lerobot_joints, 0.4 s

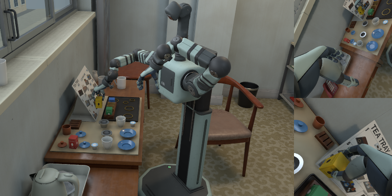R joints 131 102 41 125 59 39 -50, 382 -438 794, 0 0 -100, 89 -45 0, 39, tips 13 13 104, 20 64 105, 5 64 105, -8 36 47. L joints 157 53 74 127 67 -42 -51, 333 157 1108, -12 13 -98, -64 75 18, 70, tips 13 2 105, 17 -81 105, 3 -81 105, -11 -81 102. Torso joints 663. Base. Camera 1013 1327 1678, -45 -79 -42, -88 48 4
{"right_j1.pos": 131.0, "right_j2.pos": 101.8, "right_j3.pos": 40.7, "right_j4.pos": 124.6, "right_j5.pos": 59.0, "right_j6.pos": 38.6, "right_j7.pos": -49.8, "right_grip.pos": 48, "right_thumb_x.pos": 12.6, "right_thumb_y.pos": 12.7, "right_thumb_z.pos": 104.4, "right_index_x.pos": 20.1, "right_index_y.pos": 64.0, "right_index_z.pos": 105.4, "right_middle_x.pos": 5.4, "right_middle_y.pos": 64.0, "right_middle_z.pos": 105.3, "right_ring_x.pos": -8.4, "right_ring_y.pos": 36.0, "right_ring_z.pos": 46.5, "left_j1.pos": 157.4, "left_j2.pos": 52.8, "left_j3.pos": 73.7, "left_j4.pos": 126.6, "left_j5.pos": 67.4, "left_j6.pos": -42.0, "left_j7.pos": -51.2, "left_grip.pos": 87, "left_thumb_x.pos": 12.5, "left_thumb_y.pos": 2.2, "left_thumb_z.pos": 104.7, "left_index_x.pos": 17.2, "left_index_y.pos": -80.9, "left_index_z.pos": 105.2, "left_middle_x.pos": 3.5, "left_middle_y.pos": -80.6, "left_middle_z.pos": 105.4, "left_ring_x.pos": -10.6, "left_ring_y.pos": -81.1, "left_ring_z.pos": 102.0, "t1.pos": 663.2, "forward.pos": 0.0, "left.pos": 0.0, "turn_left.pos": 0.0}

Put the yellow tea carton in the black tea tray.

{"right_j1.pos": 124.0, "right_j2.pos": 127.8, "right_j3.pos": 58.1, "right_j4.pos": 125.4, "right_j5.pos": 61.3, "right_j6.pos": 34.4, "right_j7.pos": -74.6, "right_grip.pos": 30, "right_thumb_x.pos": 12.8, "right_thumb_y.pos": 21.6, "right_thumb_z.pos": 103.4, "right_index_x.pos": 19.3, "right_index_y.pos": 60.9, "right_index_z.pos": 104.6, "right_middle_x.pos": 5.3, "right_middle_y.pos": 59.6, "right_middle_z.pos": 104.5, "right_ring_x.pos": -8.3, "right_ring_y.pos": 36.0, "right_ring_z.pos": 46.5, "left_j1.pos": 157.3, "left_j2.pos": 52.7, "left_j3.pos": 73.7, "left_j4.pos": 126.5, "left_j5.pos": 67.4, "left_j6.pos": -41.9, "left_j7.pos": -51.3, "left_grip.pos": 88, "left_thumb_x.pos": 12.3, "left_thumb_y.pos": 2.9, "left_thumb_z.pos": 104.5, "left_index_x.pos": 17.1, "left_index_y.pos": -80.9, "left_index_z.pos": 104.9, "left_middle_x.pos": 3.5, "left_middle_y.pos": -80.5, "left_middle_z.pos": 105.4, "left_ring_x.pos": -10.4, "left_ring_y.pos": -81.0, "left_ring_z.pos": 102.1, "t1.pos": 663.4, "forward.pos": 0.1, "left.pos": 0.0, "turn_left.pos": 0.0}
